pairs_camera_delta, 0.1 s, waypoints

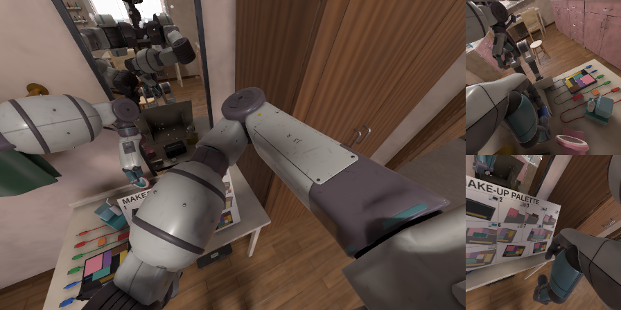R -137 313 456, 0 71 70, 38 -65 66, 24, tips 24 27 133, 25 89 135, 9 54 92. L -390 80 633, -18 65 74, -45 -72 53, 12, tips 24 -35 134, 27 -78 136, 9 -55 78. Base. Camera 759, 0 -71 -70

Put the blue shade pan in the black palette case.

R: position x=-1 y=+0 z=+0 rotation rx=+0.0 ry=+0.4 rz=+0.2 grip=+1 thumb thumb_x=+0 thumb_y=+0 thumb_z=+0 index index_x=+0 index_y=-1 index_z=+0 middle middle_x=+0 middle_y=+0 middle_z=+0 | L: position x=-52 y=+26 z=-56 rotation rx=-1.0 ry=+0.3 rz=-1.4 grip=-12 thumb thumb_x=+1 thumb_y=-10 thumb_z=-4 index index_x=+1 index_y=+8 index_z=-4 middle middle_x=+0 middle_y=+0 middle_z=+0 | base forward=+0 left=+0 turn_left=+0.0
